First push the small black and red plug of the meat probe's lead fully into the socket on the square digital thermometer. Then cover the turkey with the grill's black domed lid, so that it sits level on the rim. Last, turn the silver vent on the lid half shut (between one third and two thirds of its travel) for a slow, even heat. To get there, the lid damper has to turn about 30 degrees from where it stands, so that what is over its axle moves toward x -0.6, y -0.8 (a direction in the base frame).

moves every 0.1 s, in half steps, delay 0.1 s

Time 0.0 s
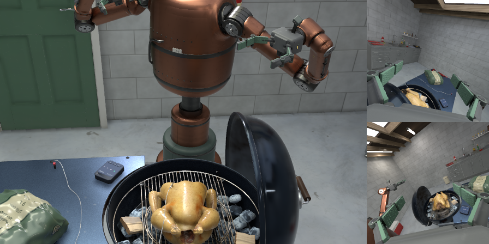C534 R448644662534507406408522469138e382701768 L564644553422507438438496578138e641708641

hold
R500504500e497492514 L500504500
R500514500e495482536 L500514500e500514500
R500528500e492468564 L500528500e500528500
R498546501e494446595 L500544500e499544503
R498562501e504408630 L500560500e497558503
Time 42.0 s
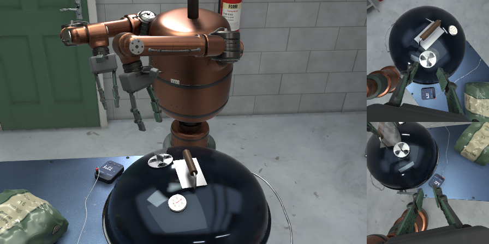C534 R440715590519587454408500462030e387688691 L481702544527594477428505431060e545651586

hold
hold
hold
hold
hold
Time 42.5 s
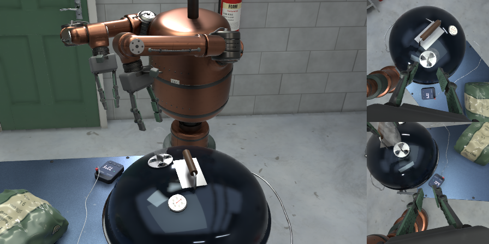C534 R440715590519587454408500462030e387688691 L481702544527594477428504431060e545651586

hold
hold
hold
hold
hold
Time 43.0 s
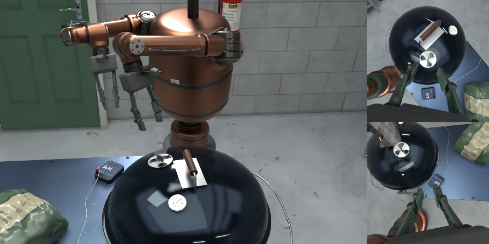C534 R440715590519587454408500462030e387688691 L481702544527594477428504431060e545651586

hold
hold
hold
hold
hold
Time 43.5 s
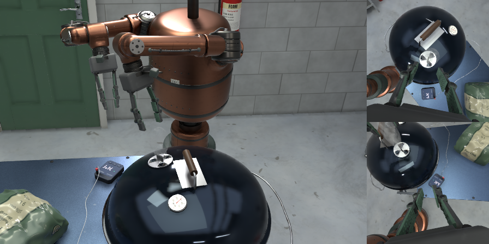C534 R440715590519587454408500462030e387688691 L481702544527594477428504431060e545651586

done
